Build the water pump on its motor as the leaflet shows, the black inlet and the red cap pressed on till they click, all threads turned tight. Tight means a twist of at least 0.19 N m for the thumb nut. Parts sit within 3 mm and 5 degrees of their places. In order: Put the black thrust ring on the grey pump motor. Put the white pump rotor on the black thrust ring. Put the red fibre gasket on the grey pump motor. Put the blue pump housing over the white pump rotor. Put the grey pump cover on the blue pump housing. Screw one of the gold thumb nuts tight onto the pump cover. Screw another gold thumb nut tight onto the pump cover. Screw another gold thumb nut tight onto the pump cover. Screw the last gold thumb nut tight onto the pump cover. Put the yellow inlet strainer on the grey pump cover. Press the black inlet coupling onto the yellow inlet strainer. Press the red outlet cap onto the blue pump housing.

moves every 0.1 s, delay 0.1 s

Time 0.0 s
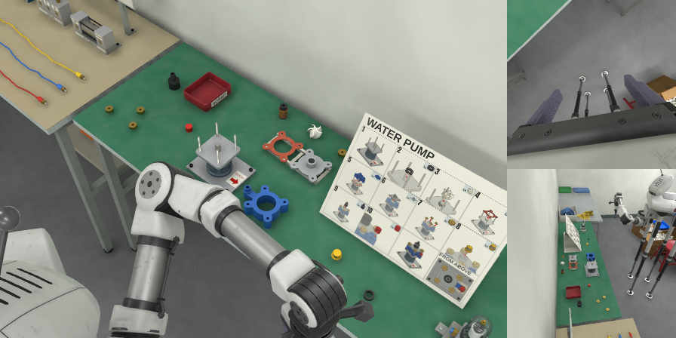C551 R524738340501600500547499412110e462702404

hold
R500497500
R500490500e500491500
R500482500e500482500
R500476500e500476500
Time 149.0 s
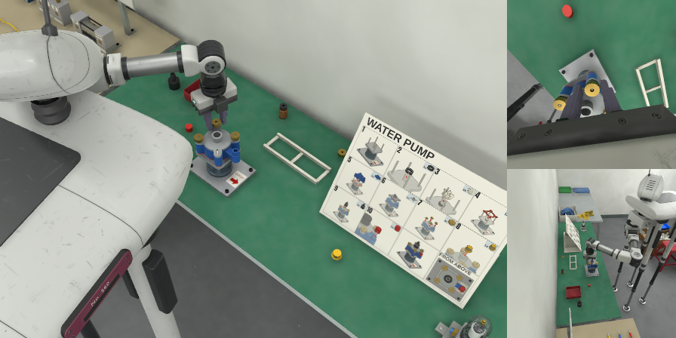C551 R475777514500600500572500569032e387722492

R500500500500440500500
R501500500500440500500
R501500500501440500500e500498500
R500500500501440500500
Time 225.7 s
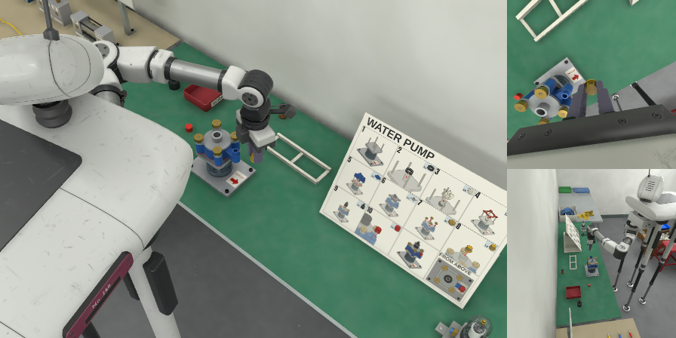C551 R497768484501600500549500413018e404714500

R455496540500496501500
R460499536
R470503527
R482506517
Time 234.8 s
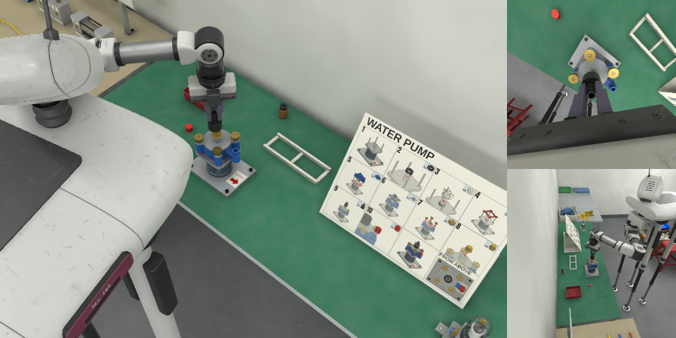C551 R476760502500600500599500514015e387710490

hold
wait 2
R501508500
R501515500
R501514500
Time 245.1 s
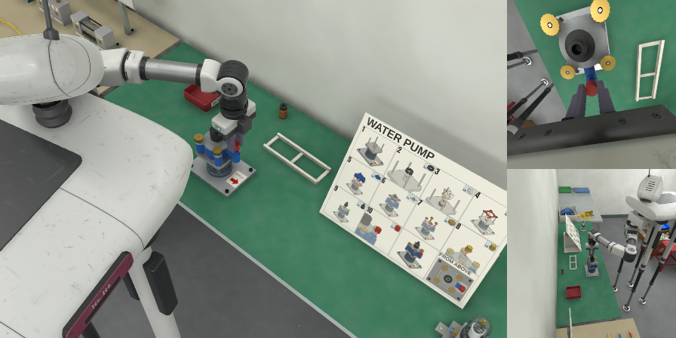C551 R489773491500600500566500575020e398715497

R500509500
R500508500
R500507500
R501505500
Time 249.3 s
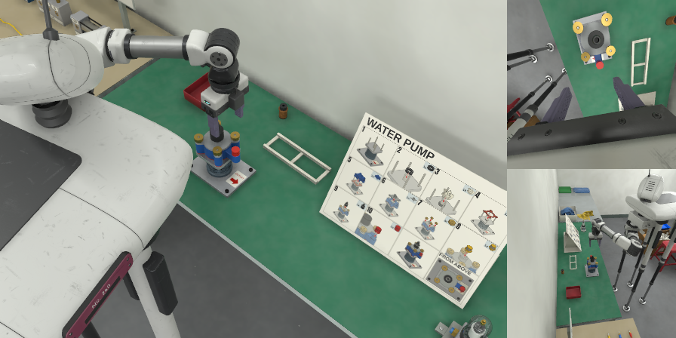C551 R484746485501600501566499575080e395701493

R500500499
hold
hold
hold
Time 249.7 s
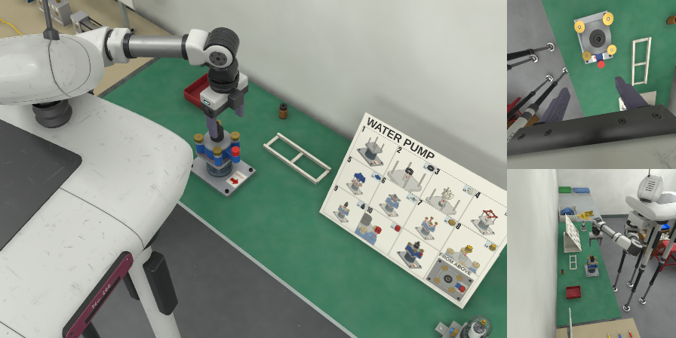C551 R484746485500600500566499575080e395701493

hold
hold
hold
hold
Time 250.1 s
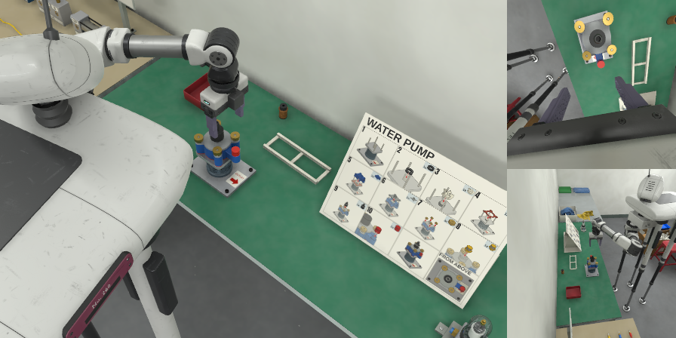C551 R484746485500600500566499575080e395701493

done
